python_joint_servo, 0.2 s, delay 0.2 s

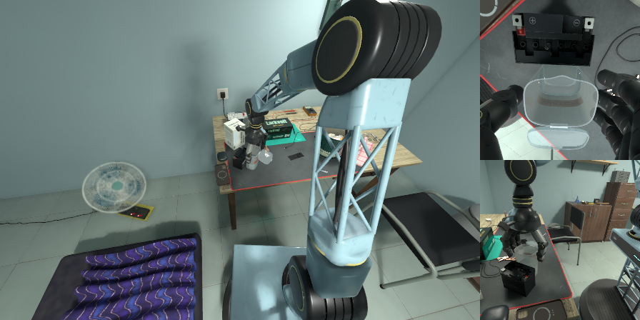R joints -4 24 13 110 -8 47 47, 646 152 862, 0 -1 -100, 90 -43 0, 95, tips 0 -61 176, 30 58 178, 0 57 178, -30 58 178. Torso joints 346. Base. Head 2 48. Camera 19 206 1496, 67 2 -74, 3 -100 0
arm.servo_j([-0.075, 0.426, 0.227, 1.913, -0.139, 0.818, 0.817])
arm.gripper.move(0.095)
arm.move_thumb(0.000, -0.061, 0.176)
arm.move_index(0.030, 0.058, 0.178)
arm.move_middle(0.000, 0.057, 0.178)
arm.move_ring(-0.030, 0.058, 0.178)
torso.move(0.346)
base.move(0.000, 0.000, 0.000)
head.move(0.034, 0.839)

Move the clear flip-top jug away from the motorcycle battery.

arm.gripper.move(0.087)
arm.move_thumb(0.000, -0.056, 0.176)
arm.move_index(0.030, 0.051, 0.178)
arm.move_middle(0.000, 0.052, 0.178)
arm.move_ring(-0.030, 0.053, 0.178)
head.move(0.035, 0.839)
